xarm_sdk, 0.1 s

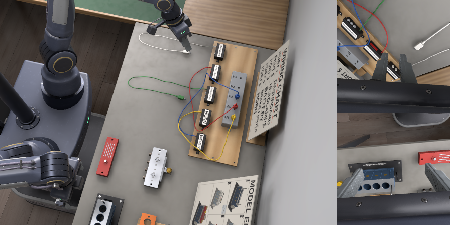R 272 -238 172, 0 0 -100, 0 100 0, 110. L 489 346 111, 39 -17 -90, -56 73 -38, 20. Base. Camera 604 -426 1420, -8 36 -93, 97 23 0
right.set_servo_cartesian([271.6, -238.3, 172.2, -179.9, -0.2, -180.0])
right.set_gripper_position(850)
left.set_servo_cartesian([489.5, 346.0, 110.8, -157.1, 11.3, -137.7])
left.set_gripper_position(153)
base.move(0.0, 0.0, 0.0)

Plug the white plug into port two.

right.set_servo_cartesian([271.3, -238.4, 172.3, -180.0, -0.1, -180.0])
left.set_servo_cartesian([462.8, 362.0, 92.5, -165.7, 24.5, -153.5])
